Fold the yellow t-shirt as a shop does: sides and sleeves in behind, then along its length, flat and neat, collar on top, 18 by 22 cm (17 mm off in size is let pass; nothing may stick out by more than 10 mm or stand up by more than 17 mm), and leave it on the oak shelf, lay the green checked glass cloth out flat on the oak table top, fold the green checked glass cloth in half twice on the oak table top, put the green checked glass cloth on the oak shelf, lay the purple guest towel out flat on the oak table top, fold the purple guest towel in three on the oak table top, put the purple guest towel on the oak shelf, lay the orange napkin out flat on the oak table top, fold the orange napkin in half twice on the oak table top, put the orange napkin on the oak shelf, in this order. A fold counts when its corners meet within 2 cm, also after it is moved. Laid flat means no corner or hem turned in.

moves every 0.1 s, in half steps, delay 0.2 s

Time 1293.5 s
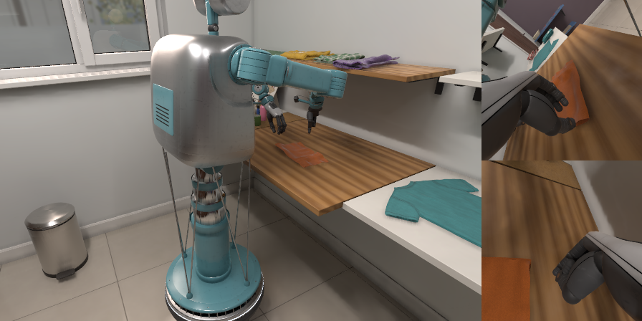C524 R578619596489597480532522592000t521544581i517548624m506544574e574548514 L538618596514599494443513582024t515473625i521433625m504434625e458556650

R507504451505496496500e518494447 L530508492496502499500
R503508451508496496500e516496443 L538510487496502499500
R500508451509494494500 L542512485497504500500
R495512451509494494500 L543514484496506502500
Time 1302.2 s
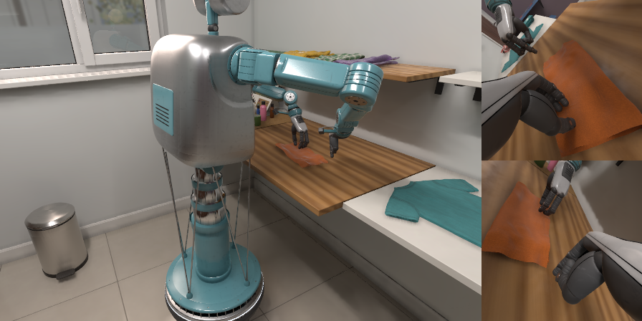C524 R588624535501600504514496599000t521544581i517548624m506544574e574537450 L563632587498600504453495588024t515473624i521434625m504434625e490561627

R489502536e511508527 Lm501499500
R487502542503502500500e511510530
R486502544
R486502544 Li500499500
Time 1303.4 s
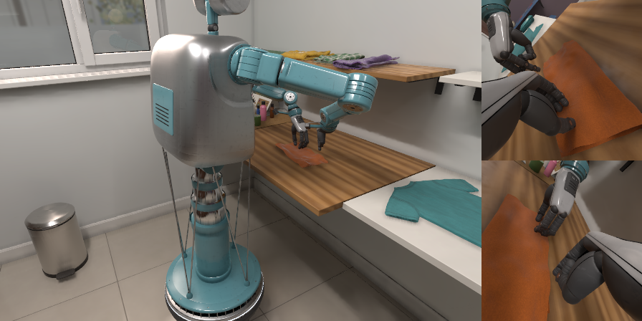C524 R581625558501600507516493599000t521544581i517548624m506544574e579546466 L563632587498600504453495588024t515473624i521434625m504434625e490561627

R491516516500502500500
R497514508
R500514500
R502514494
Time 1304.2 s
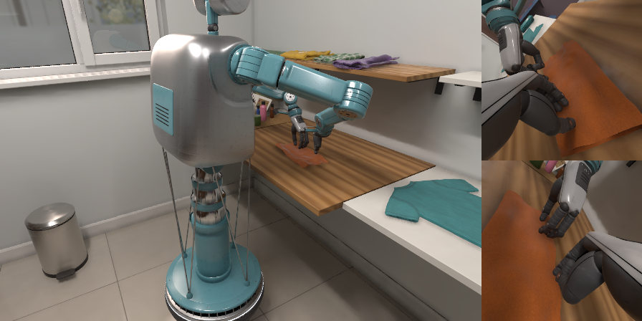C524 R579632562501600507518493598000t521544581i517548624m506544574e578552470 L563632587498600504453495588024t515473624i521433625m504434625e490561627

R505500489
R505500489 Li500500501m500499501
R505500489
R504500491500498500500
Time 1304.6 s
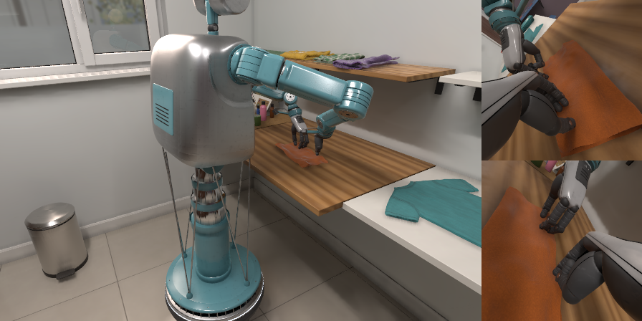C524 R580632559501600507517493598000t521544581i517548624m506544574e578552469 L563632587498600504453495588024t515473624i521433625m504434625e490561627

R502500490
R504500488 Li500499500
R505502489 Lm500498500
R504502491
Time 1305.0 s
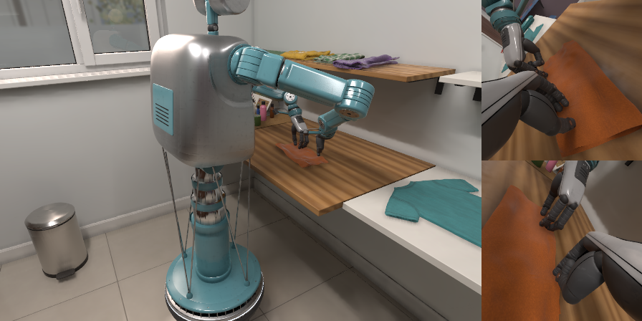C524 R581632557501600507517493598000t521544581i517548624m506544574e578551467 L563632587498600504453495588024t515473624i521434626m504434626e490561627

R504500491
R504500491 Li500499500m500499500
R505500489500498500500
R505500489 Li500499499
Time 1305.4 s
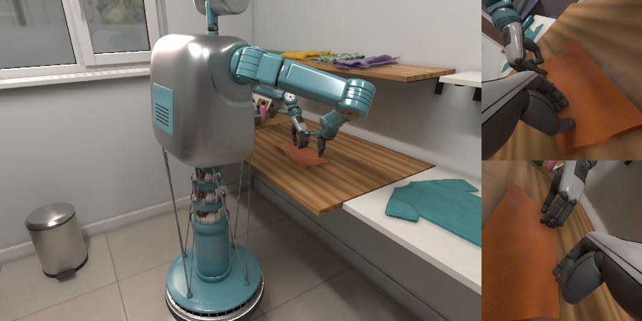C524 R582632555501600507517493598000t521544581i517548624m506544574e577550465 L563632587498600504453495588024t515473624i521434626m504433625e490561627

R505500489
R502500490
R502500490
R504500488 Lm500500501
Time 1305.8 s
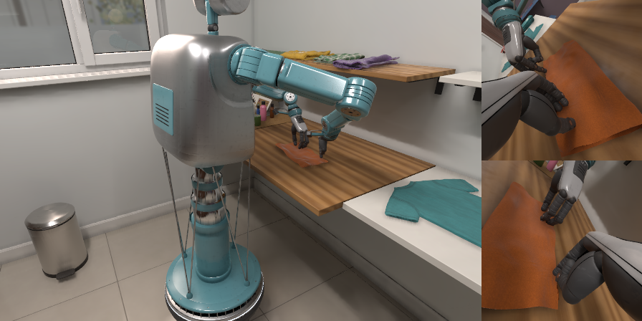C524 R583632552501600507516493599000t521544581i517548624m506544574e577549463 L563632587498600504453495588024t515473624i521433625m504433625e490561627

R505502489 Li500500501
R505502489500498500500
R505500489
R504500491
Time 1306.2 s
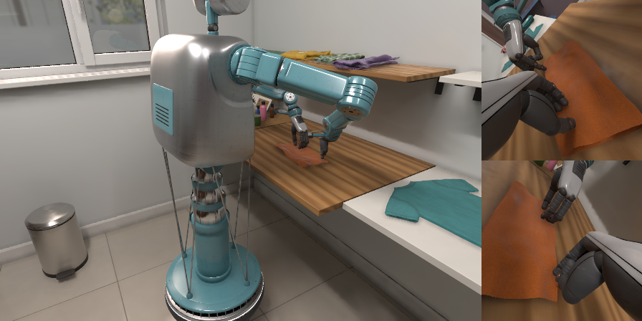C524 R583632550501600507516493599000t521544581i517548624m506544574e577548462 L563632587498600504453495588024t515473624i521433625m504433625e490561627

R502500490
R504500488e502488497
R505500489
R504500491
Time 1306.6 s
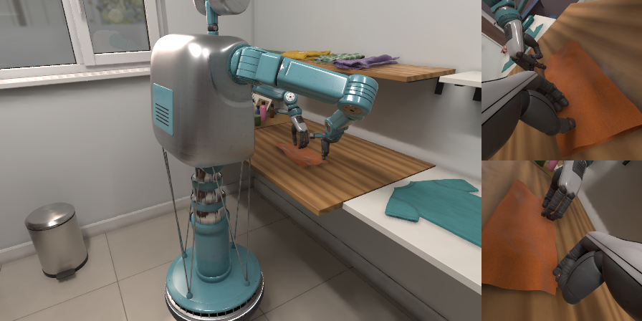C524 R584632548501600507515493599000t521544581i517548624m506544574e577547460 L563632587498600504453495588024t515473624i521434626m504434625e490561627

R505498489
R505494489500498500500
R506492492
R506490492
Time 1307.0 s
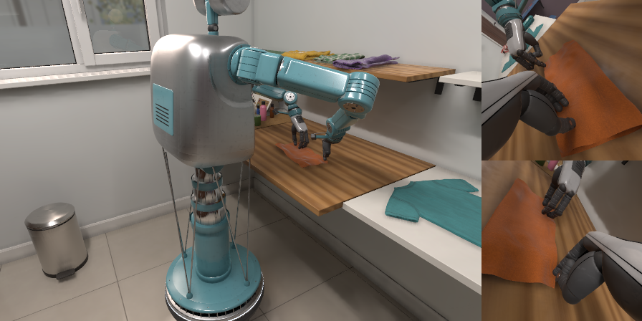C524 R585632545501600507515493599000t521544581i517548624m506544574e577545459 L563632587498600504453495588024t515473624i521434626m504434625e490561627

R507488490
R508486491 Lm500499500
R512484494497500500500
R513482495 Li500500499
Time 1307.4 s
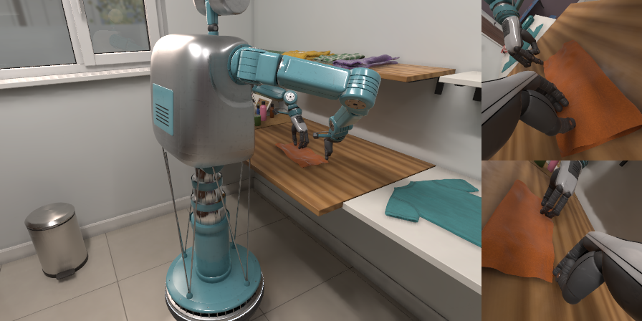C524 R586630543501600507514493599000t521544581i517548624m506544574e577542458 L563632587498600504453495588024t515473624i521434626m504434625e490561627

R513482495496500502500
R511486495496500502500
R507492497497500500500 Li500500501m500501500
R504498498 Li500500501m500501500
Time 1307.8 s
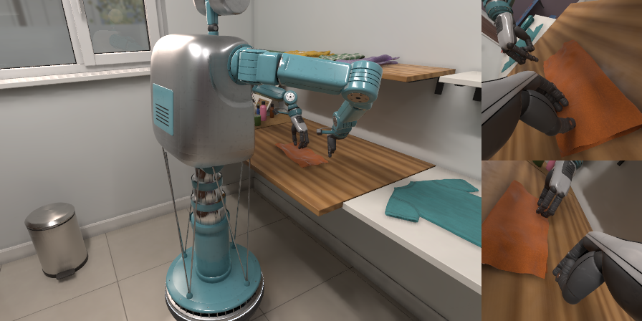C524 R589626542500600505514495599000t521544581i517548624m506544574e578537458 L563632587498600504453495588024t515473624i521434625m504433625e490561627

Lm500500501
Lm500499500
hold
Ri500498500
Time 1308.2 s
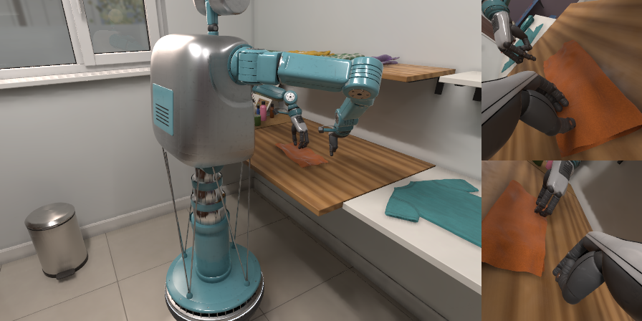C524 R590625541500600504514496599000t521544581i517548624m506544574e578535458 L563632587498600504453495588024t515473624i521434625m504433625e490561627

Rt500500507i499507502m500500504
Rt498492529i499527505m499504522
Rt496468542i501541503m498526543 Lm500501500
Rt495449534i502544499m498551545
Rt497455516i504528497m499552528
Rt498472500i504516497m500534508 Li500499500
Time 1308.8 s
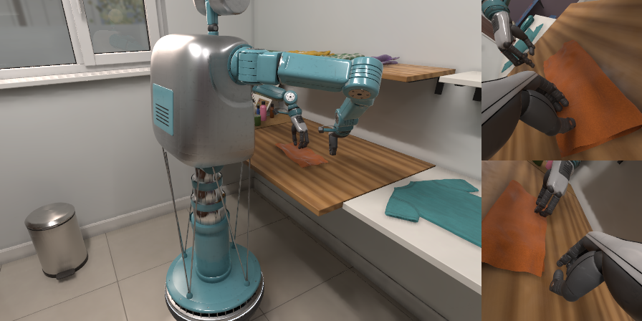C524 R590625541500600504514496599024t518528617i517578629m504556609e578535459 L563632587498600504453495588024t515473624i521434625m504434625e490561627

Rt499488497i503511497m500518499
Rm500510499
Rm500506500
Lm500499500
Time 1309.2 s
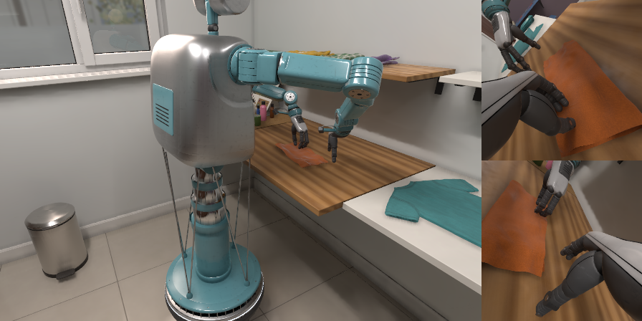C524 R590625541500600504514496599096t515489623i521602626m504602625e578535459 L563632587498600504453495588024t515473624i521434625m504434625e490561627

hold
hold
Lm500500501
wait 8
R499498502t500510502i500496501m500496500 L499502502
R499498504t500515502i500491501m500490500 L499498502
R497496508500498500500t500516501i500488501m500488500 L499490502m500499500
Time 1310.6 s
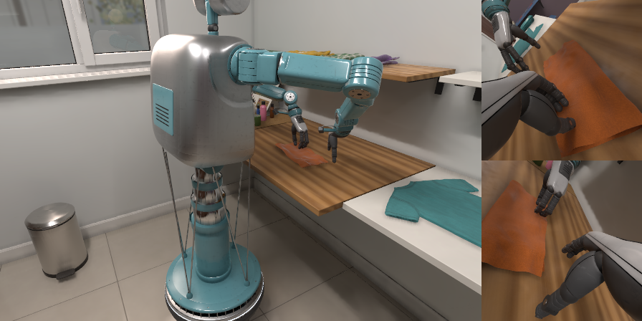C524 R590625541500600504514496599096t515488623i521606624m504606625e578535458 L563632587498600504453495588024t515473624i521434625m504434625e490561627

R495494511498496499500t500512500i500488500m500488500 L499484502
R492492514498494499500t500511500i500488500m500488500e503502507 L499478502
R492490519500492500500t500513500i500488500m500488500e501508508 L496478502
R488492528500492500500t500508500i500488500m500488500e505506518 L489480505500502497500m500501500
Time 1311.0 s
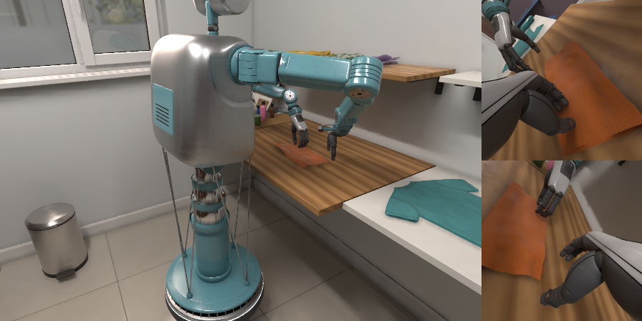C524 R589624543500600503513497599074t515505624i521593625m504594625e579535459 L562630588498600505453495588024t515473624i521433625m504433625e490560628

R483494539500490500500t500505500i500489500m500488500e510500534 L481482506499504494500
R477498550497488500500t500503500i500495500m500495500 L473488508499504494500
R477498557497488500500i500496500m500495500 L467490509499506494500
R475498561497488500500t500503500 L464492509500506493500
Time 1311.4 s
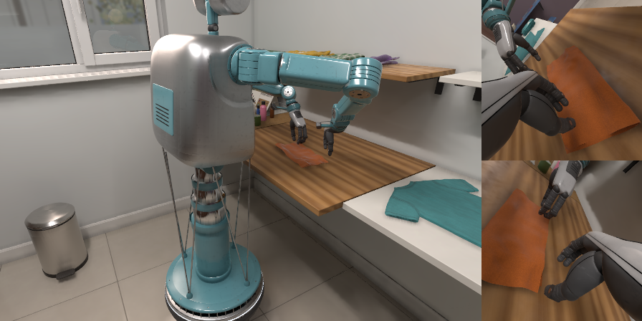C524 R587623549500600503506497600048t515515624i521578625m504579626e580536463 L560626588500600505455496589024t515473624i521433625m504434625e487558632

R473500559497488500500t501505499i500495499m500497499 L462492510500506493500
R473500559498486499500t500501500i500499500m500499500 L463494511500506493500
R473498559498486499500i500501500e503502563 L467496509499506492500
R474500558498486499500t500499500e500500563 L472498505499506494500
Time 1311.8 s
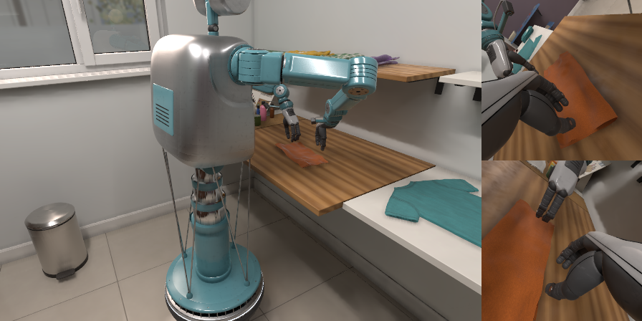C524 R581622561500600501497499600040t515519624i521574625m504574625e582536476 L553624590505600505458498591024t515473624i521433625m504434625e480558639

R475502553498486499500i500501500e498502559 L475500504499506494500
R475506551498486499500 L479504502498506496500
R475506551498486499500 L484504501500504497500i500501500
R474504548498486499500 L486506500500504497500
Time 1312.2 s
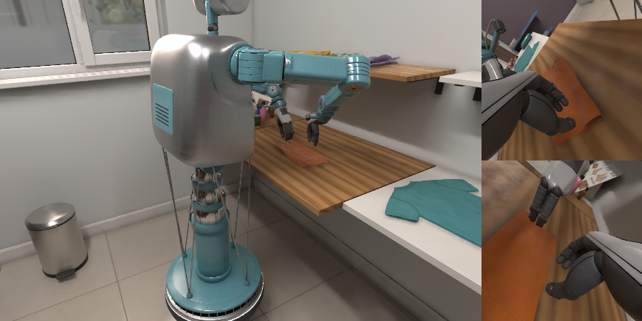C524 R576622573501600499487501599040t515519624i521574625m504574625e582537489 L547623592511599504462501593024t515473624i521433625m504434625e473558643

R474504548500486500500 L486506500498504496500
R474506548498486499500 L486506500498504496500
R475508546500486497500 L487506501501504496500
R479506541500490497500 L490506500500504497500
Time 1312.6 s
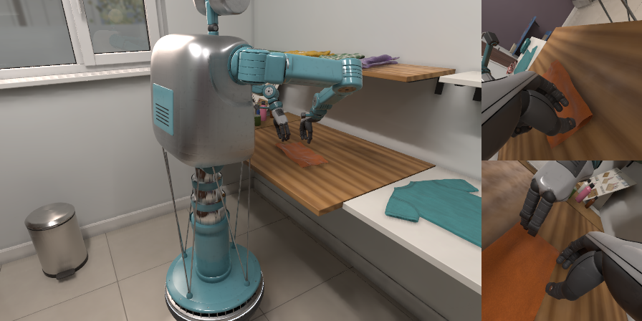C524 R570623584501600498476502597040t515519624i521574625m504574625e580540499 L543625592513599502465502594024t515473624i521434625m504434625e470559644

R480508535500494500500e486506537 L493504500
R484508530500496500500 L497504500
R487508525 L497504500
R488508521 L500504500
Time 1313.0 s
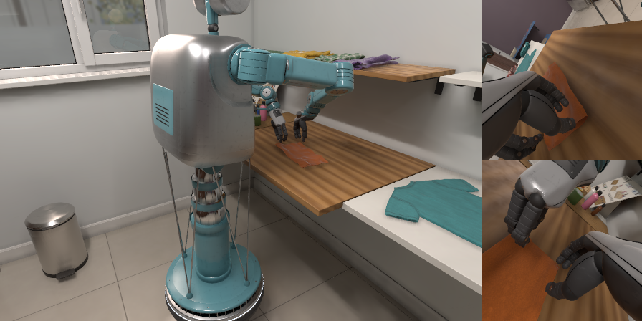C524 R565625593502600497469503595040t515519624i521574625m504574625e577543509 L541626592516599502468504595023t515473624i521434625m504434625e467559645

R490506518
R495504511 L500502500
R495504507
hold
